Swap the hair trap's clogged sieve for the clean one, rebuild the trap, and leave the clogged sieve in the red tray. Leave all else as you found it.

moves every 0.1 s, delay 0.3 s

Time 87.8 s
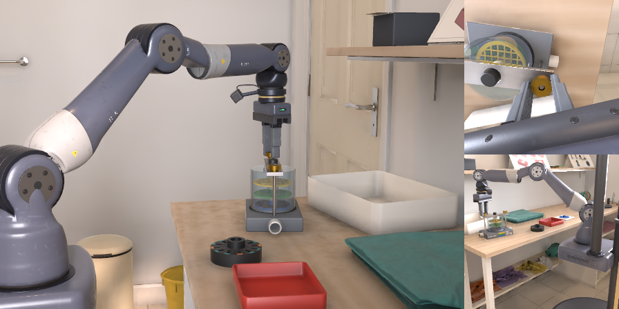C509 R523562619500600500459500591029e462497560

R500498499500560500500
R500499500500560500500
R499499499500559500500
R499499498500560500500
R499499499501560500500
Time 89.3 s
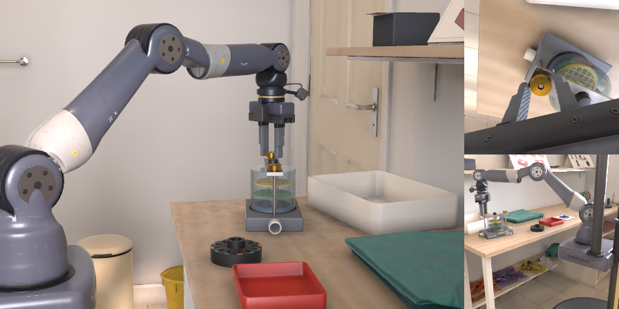C509 R523562618500600499558500418037e462497560

R500499499500559500500
R499499499500561500500
R499499499501560500500
R499498499501560500500
R500498498501560500500
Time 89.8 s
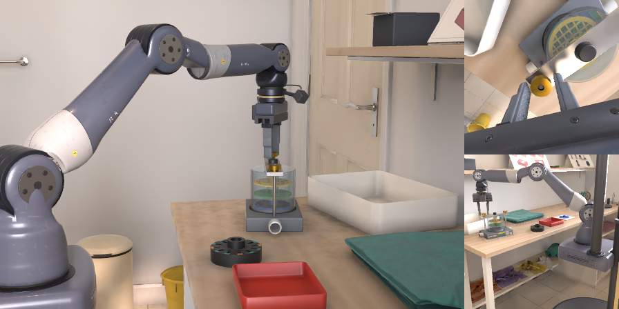C509 R523562618500600499452499412037e462497560

R499499499500560500500
R499499499500552500485
R499499499500511500500
R500499498500465500500
R499499499500444500500
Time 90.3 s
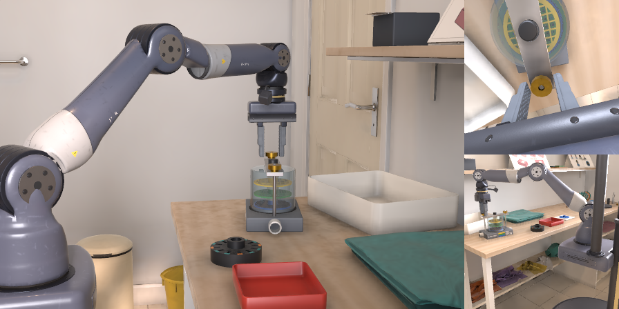C509 R523562618499600500400499504037e462497560

R499499499500440499500
R499499499500440500500
R498499499500439500492
R498499499500439500500
R498499499499439500500
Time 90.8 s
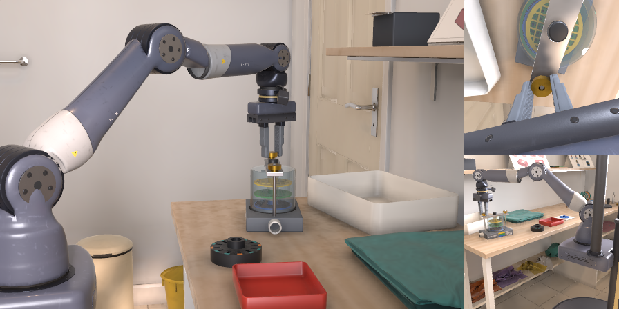C509 R523562618500600500421500439027e462497560

R498499498499440500500
R498499498499441500500
R498499498499441500500
R498499498499439500500
R498499498499439500500
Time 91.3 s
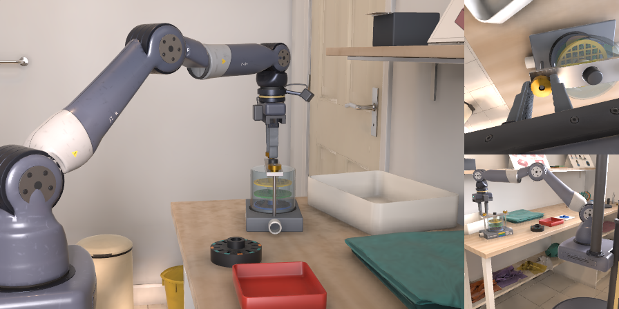C509 R523562619500600500521500402027e462497560

R498499498499440500500
R498499497499441499500
R499499497499440499500
R499499497499440499500
R499499497499440499500
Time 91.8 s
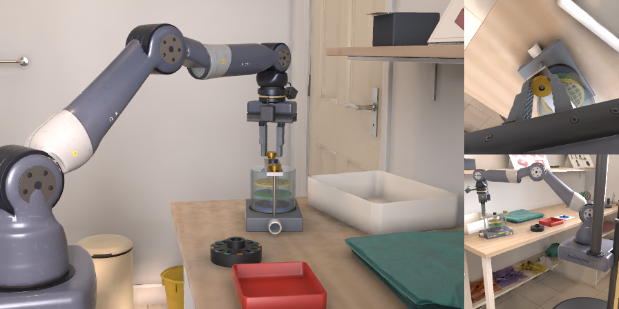C509 R523562619499600501597501477027e462497560

R499498497499440499500
R499498498499440499500
R499497498499440499500
R500497498499440499500
R500496498499439499500
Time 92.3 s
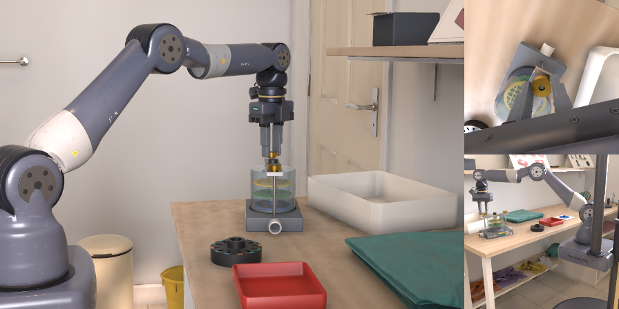C509 R523562619499600500563500578027e462497560

R500498498500445500500
R499498499500466500500
R499499499500488500500
hold
hold
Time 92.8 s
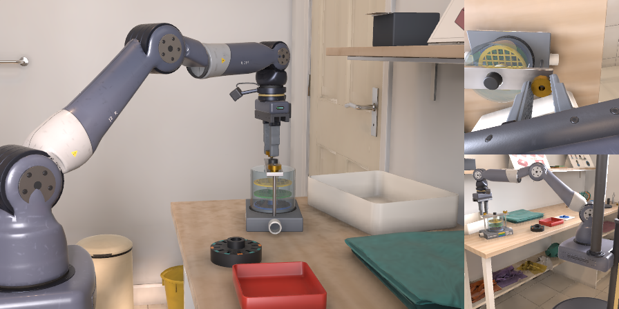C509 R523561618500600500464500593027e462497560

R500492499500501500500
R499484499500505500500
R498478500501519500500
R495477501501534500500
R488488504500542500500
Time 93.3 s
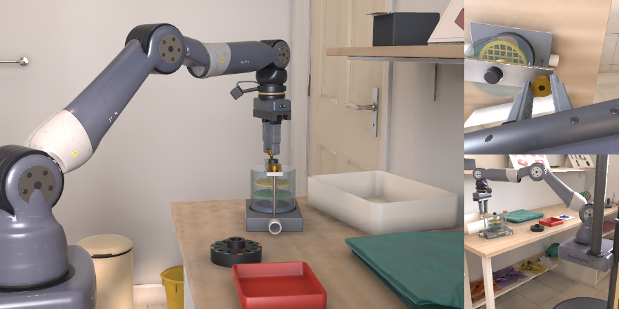C509 R523559619500600500461500592027e462497560

R482503509500545500500
R476516513500548500500
R472523515501551500500
R470526516501552500500
R469527515500553500500
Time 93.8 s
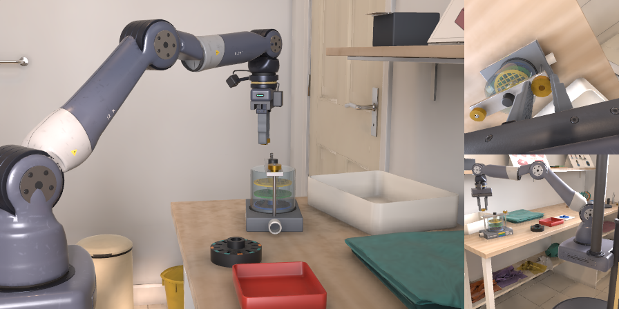C509 R517555622500600500529500596027e459495561

R470527515500553500500
R470528516501553500500
R473529514501553500500
R477531512501554500500
R484534508501553500500
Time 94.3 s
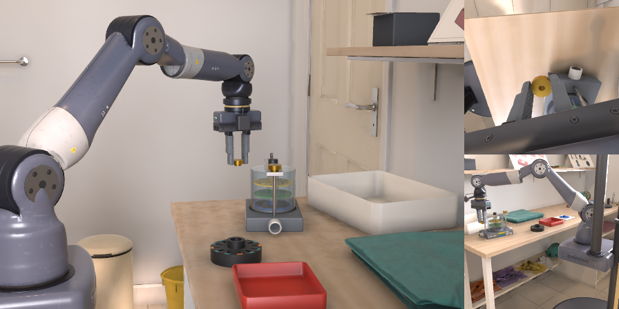C509 R501570631500600499596500529027e452493565

R489536505501551501500
R495532502501543501500
R498525500500532500500
R499518499500518500500
R499512499501506500500
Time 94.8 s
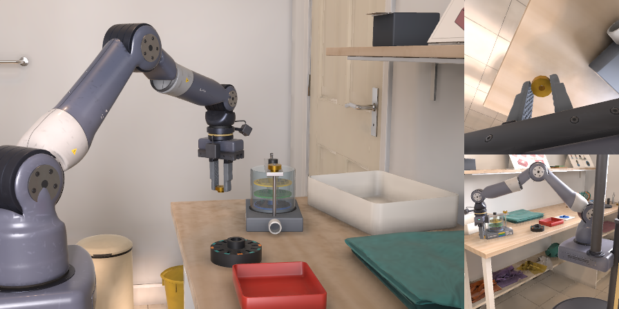C509 R492588636500600500579500438027e449497570

R500505499
hold
hold
R500499499500500500517
hold
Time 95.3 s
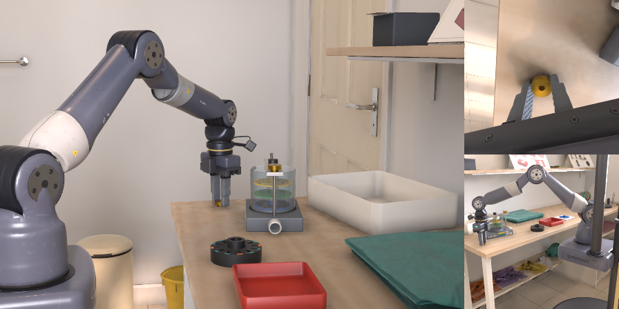C509 R492596636500600500563500422027e450500572

hold
hold
hold
hold
R499491499500502499500
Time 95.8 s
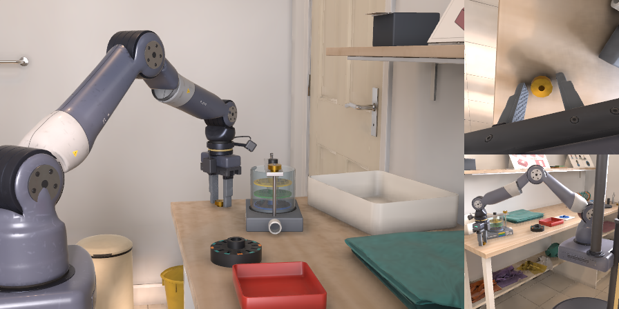C509 R492596636499600500563500422044e450500572

R500481498500507499500
R501466496500523500500
R504455491500541500500
R508451483501551500500
R513453475501555500503
R519460467500556501500
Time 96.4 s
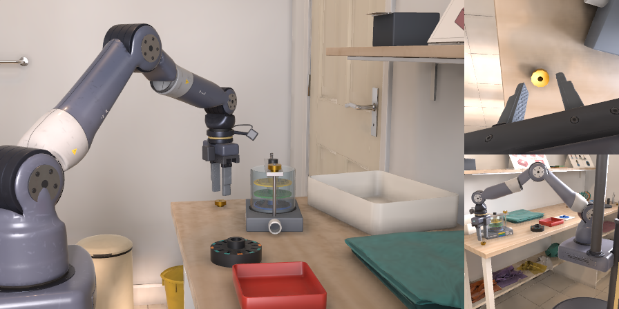C509 R492586635500600500542500409044e449497570

R523465459500557501500
R526471452500557500500
R528474449500556500500
R529476448500555500500
R528476448500555500500
